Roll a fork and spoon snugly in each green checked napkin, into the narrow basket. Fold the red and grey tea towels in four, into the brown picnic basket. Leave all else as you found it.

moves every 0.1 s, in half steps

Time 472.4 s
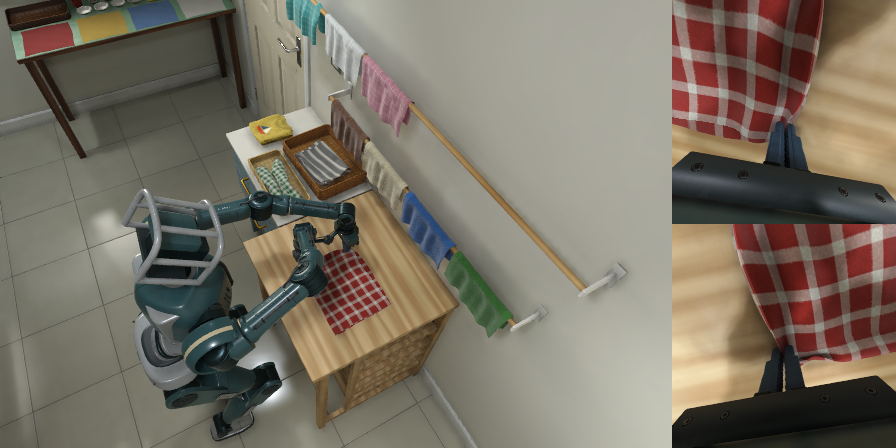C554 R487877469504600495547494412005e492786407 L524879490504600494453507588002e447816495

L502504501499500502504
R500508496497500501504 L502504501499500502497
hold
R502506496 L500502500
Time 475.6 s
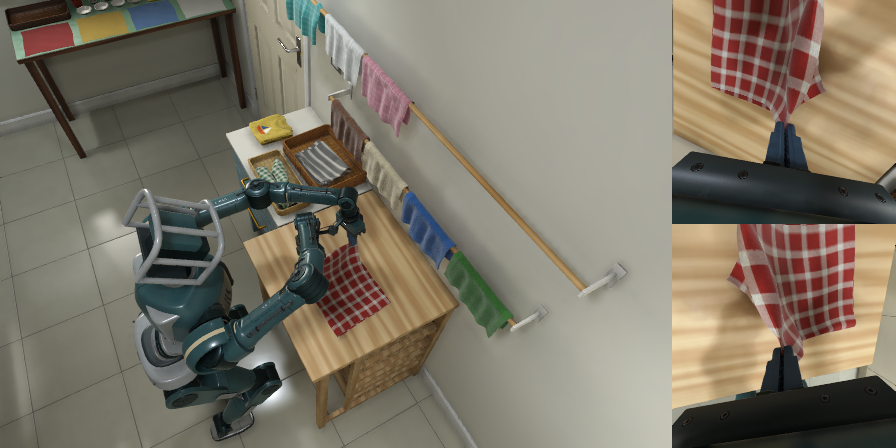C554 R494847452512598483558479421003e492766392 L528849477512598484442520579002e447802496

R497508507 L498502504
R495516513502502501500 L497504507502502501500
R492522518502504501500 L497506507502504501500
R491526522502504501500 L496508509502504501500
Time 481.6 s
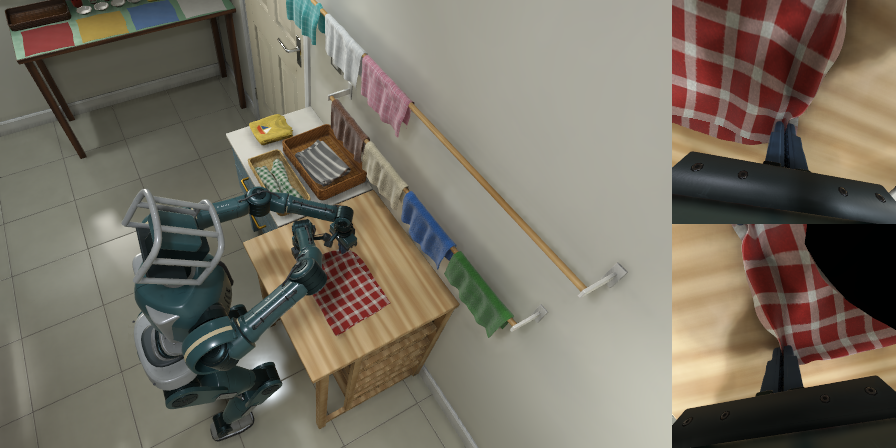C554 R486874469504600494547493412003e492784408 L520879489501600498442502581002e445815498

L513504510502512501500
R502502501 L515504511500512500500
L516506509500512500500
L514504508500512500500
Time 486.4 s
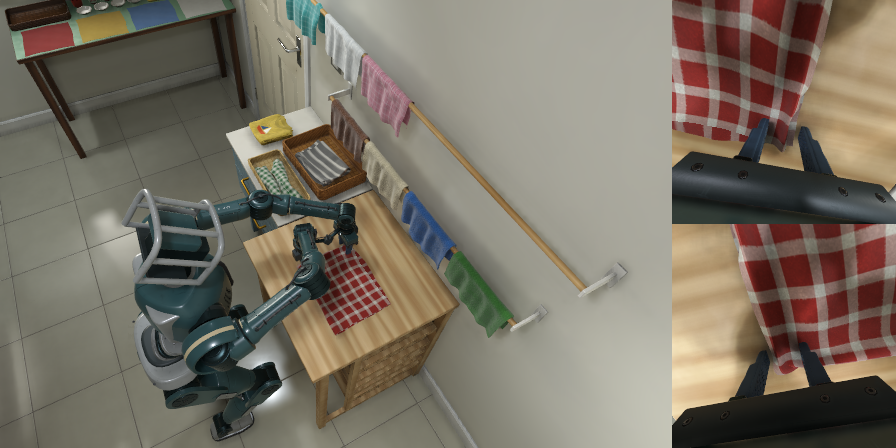C554 R486878471501600498547497412042e494788407 L523879492502600498453503588042e447815494

R500500500493500497500 L499504502493500497500
R500500500493500497500 L500504500493500497500
R502500501493500495500 L500504500493500497500
R500500500493500495500 L500504500493500497500
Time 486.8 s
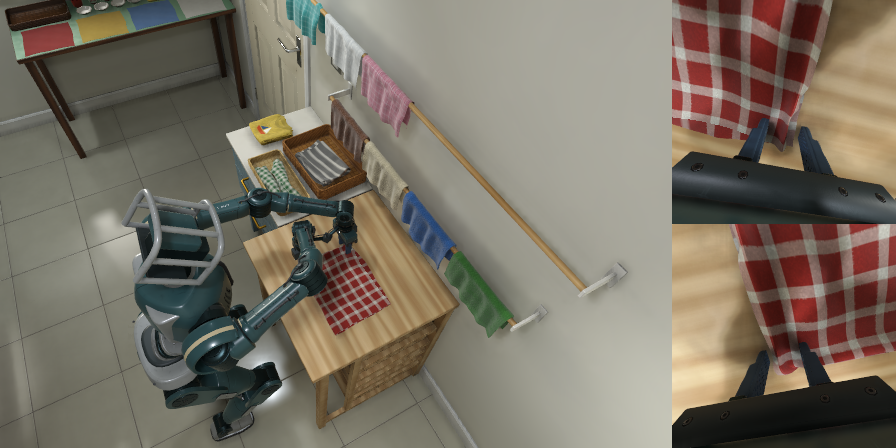C554 R486877471504600493547491412042e492789409 L522879492504600493453508588042e446815497

L500504500494500498500
R500502500498500499500
hold
hold
R503498499502500501500 L500502500500500500503
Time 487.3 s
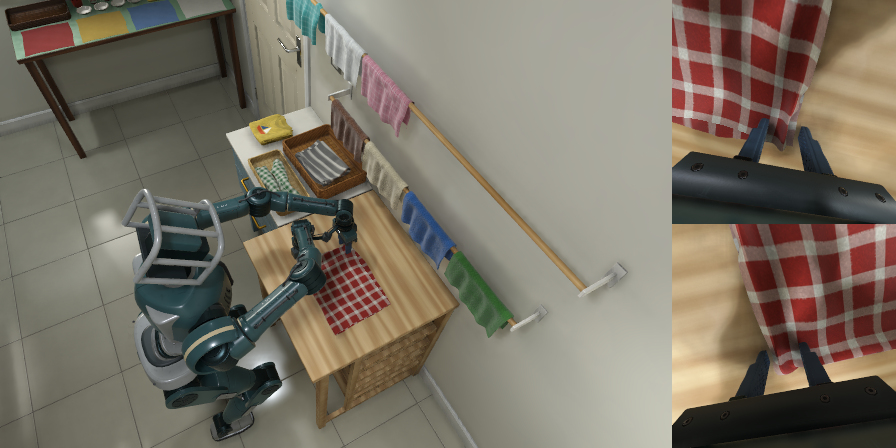C554 R486877471505599491547490412042e491789410 L522879492505600491453510588042e445816498

R503494499503500503504 L501498498502500501504
R503490497 L501494498504500502500
R502490496504500502503 L501490498504500502503
R501492498504500502500 L501492498504500502500
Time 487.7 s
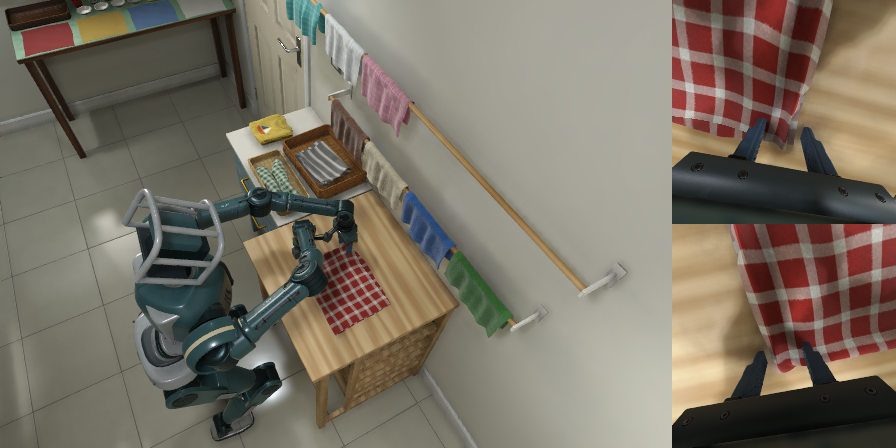C554 R486876470504600493547493412049e493787408 L523878492504600493453508588049e446815497

R501498498504500502503 L502498496504500502503
R501502498504500502500 L501500498504500502500
R503502497504500502500 L501502498504500502500
R501506498 L500504500
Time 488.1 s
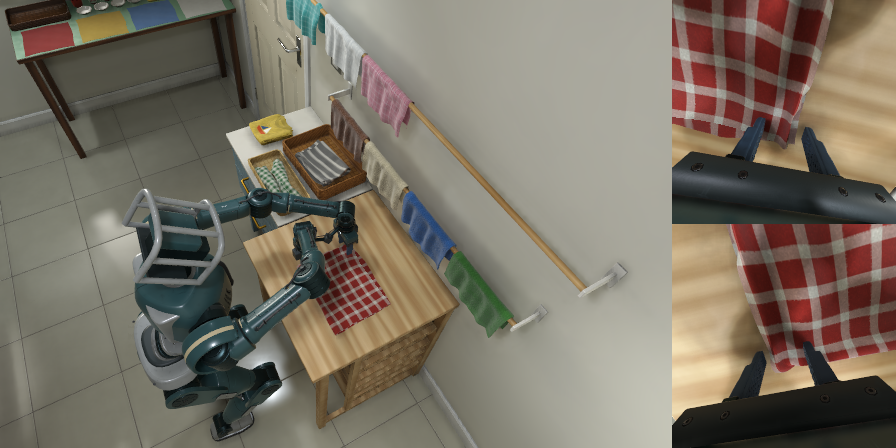C554 R487875470502600496547495412052e494787406 L523878491503600496453505588052e447814496

R500510500 L500508500
R499512502 L500512500
R500512500 L501512498
hold
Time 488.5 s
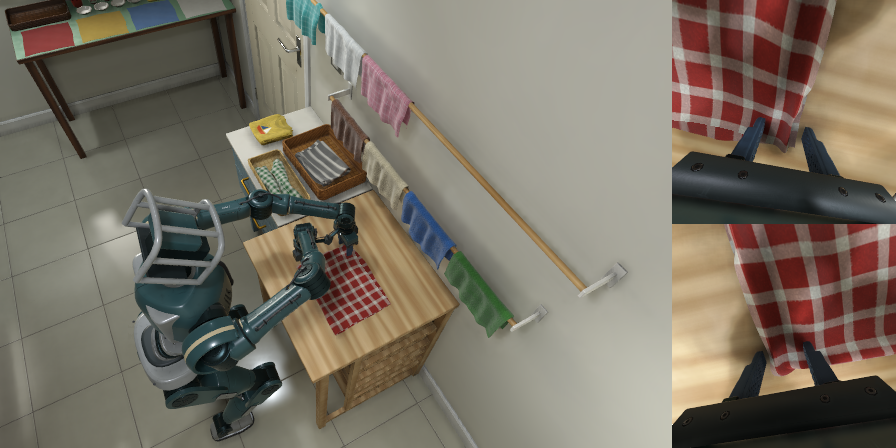C554 R487878470502600496547496412052e494789406 L523879491502600496453504588052e447815495

hold
R501504498500500500496 L501504498500500500496
R502504496500500500493 L502504496500500500493
L502504494
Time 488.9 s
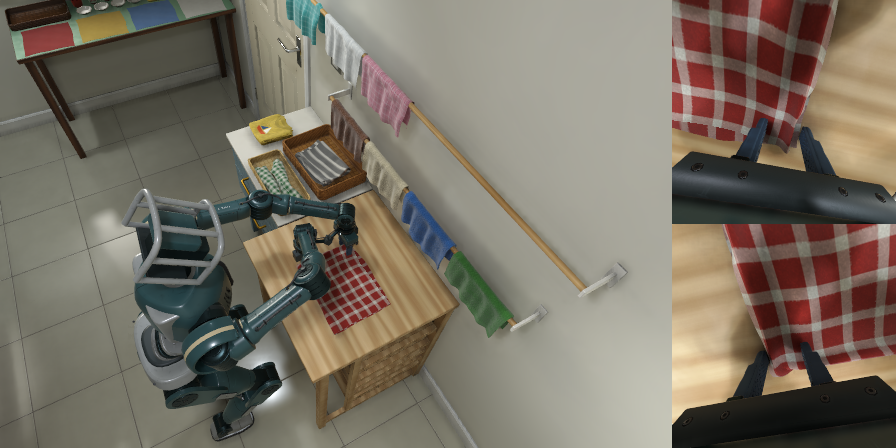C554 R487878470502600497547497412046e494788406 L523880491502600497453504588045e447815495

R503504493498500499495 L502504494497500501495
L502504494
R505502493498500499496 L502504496500500500497
L502504494
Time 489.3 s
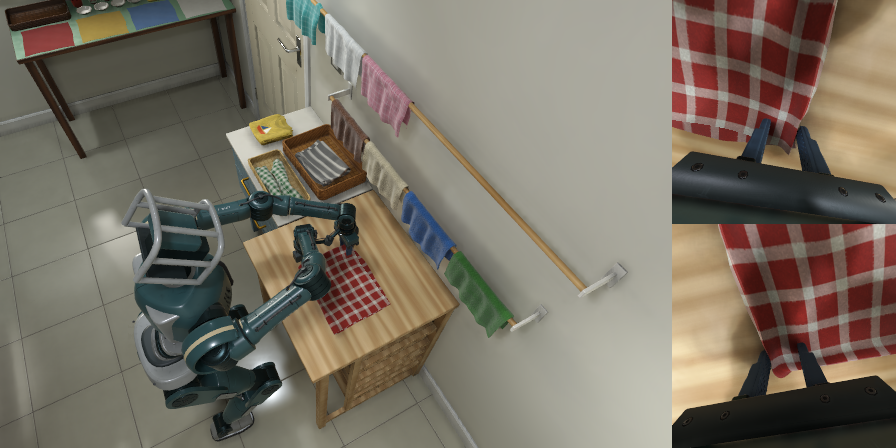C554 R487878469502600497547496412037e495788406 L523880490502600496453505588037e448815494

R504504495498500499497 L502504494498500499496
R504504495 L502504494
R504504495498500499495 L502504496498500499496
R505504493 L504506495
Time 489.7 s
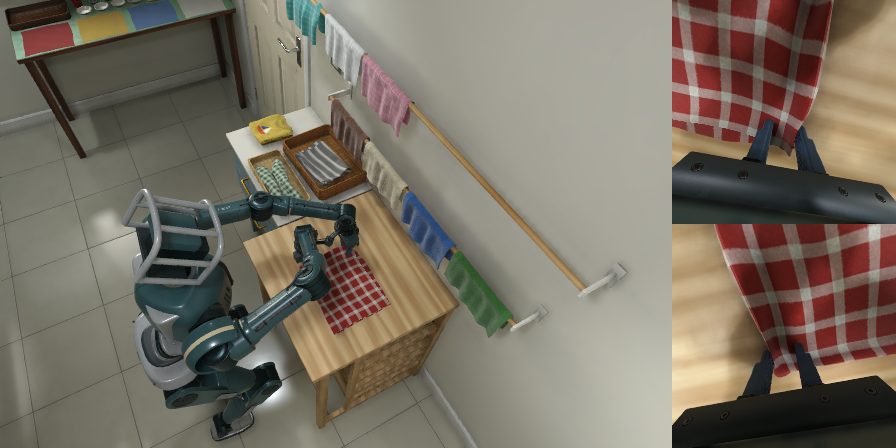C554 R487878468503600496547495412029e495788405 L524880489503600495453506588030e448816494

R502504494498500499497 L504506495498500499496
R503504493496500498500
R504504495 L502504494
R504504495
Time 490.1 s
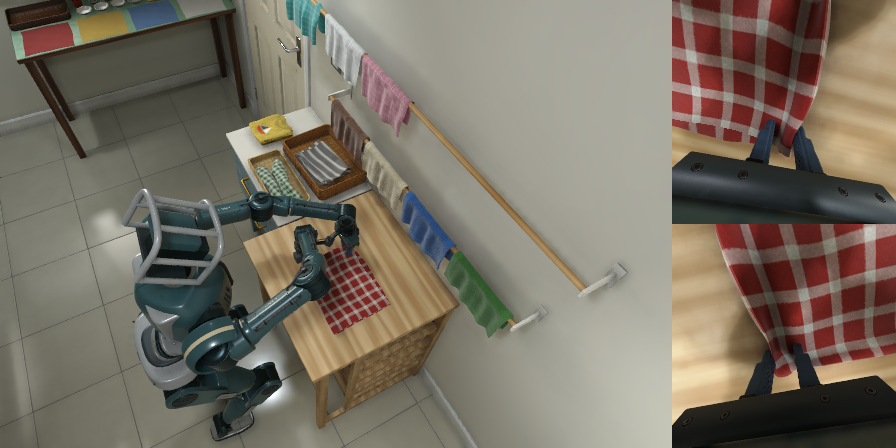C554 R488878468503600495547494412027e495788405 L524880489503600495453506588026e448816493

hold
hold
hold
R504504495498500499495 L502506496498500499496
R505504493496500498500 L502506494496500498493
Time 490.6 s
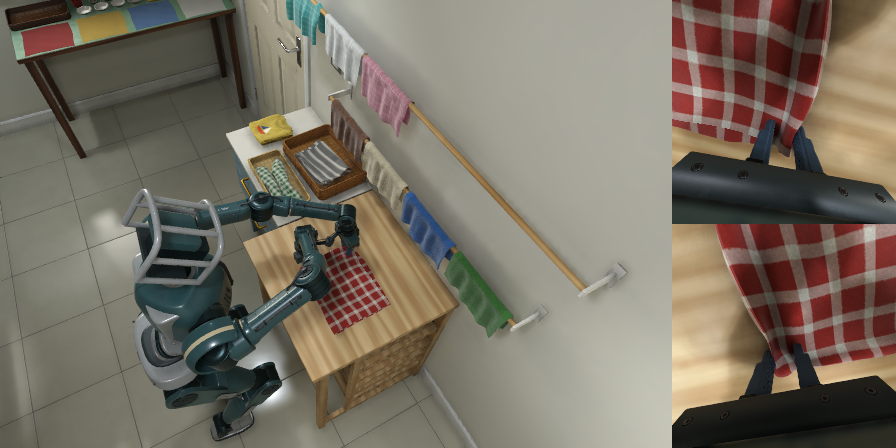C554 R488878467503600495547494412025e495788405 L524880489503600495453506588023e448816493

R505504493496500498493 L505504493
R505504493496500498500 L504506495498500499495
R505504493496500498496 L505506493498500499500
R504504495496500498493 L502504496498500499497
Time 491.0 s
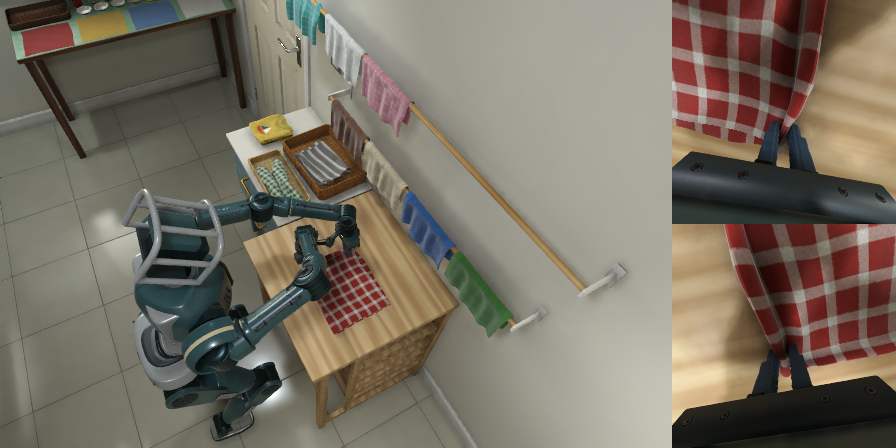C554 R488878466504600493547492412015e495788405 L525880488504600493453508588014e448816493

R502504494 L502504494496500498500
R502504496498500499497 L503504497498498499497
R502504494 L503504497498500499500
R502504494498500499497 L503504497498500499500
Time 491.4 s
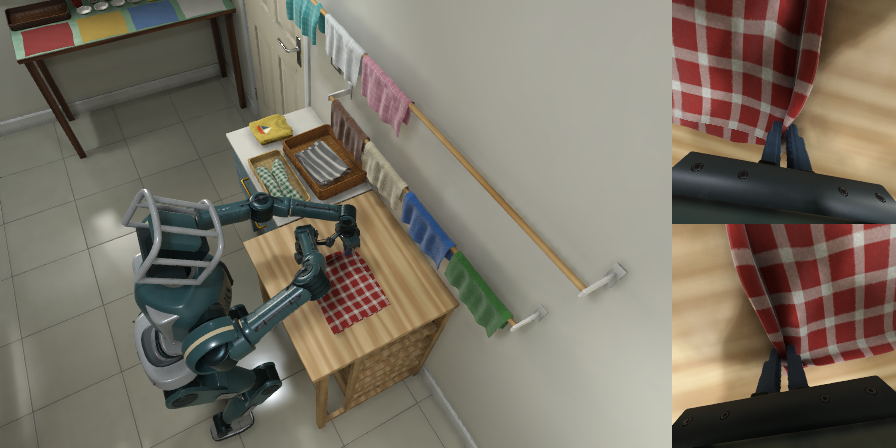C554 R489877466505600492547491412010e495788405 L525879487505600491453510588008e448816493

L503504497
R500504496496500498500 L503504497498500499497
R501504494 L503504497498500499504
R501504494497500501497 L503504497500500500504
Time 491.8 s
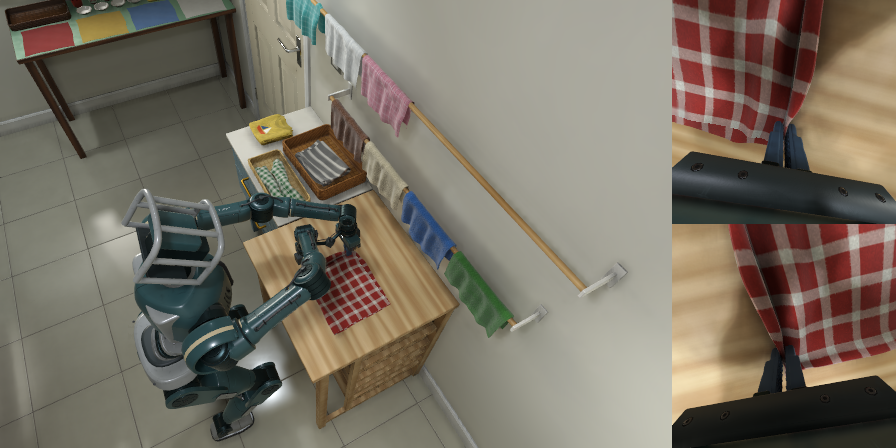C554 R489877465506599490546489412006e494787406 L525879486505599490453511588005e448816492

R502504494499500502500 L503504497
R500504496 L503504497
hold
hold
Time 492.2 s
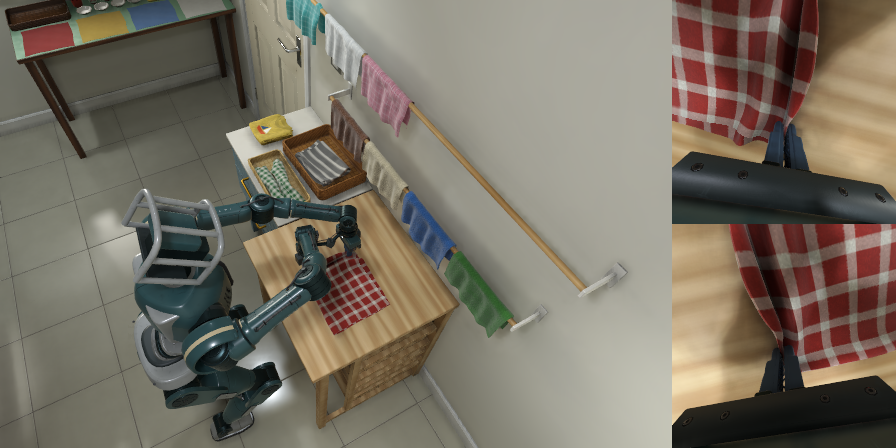C554 R490877464506599491546489412004e495787405 L526879485505599490453511588004e449816491

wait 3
R500500496 L503500499
R500496496497498501500 L503496497498498499500
R501490494 L504488495
R501484494498498499500 L504480495499498497500
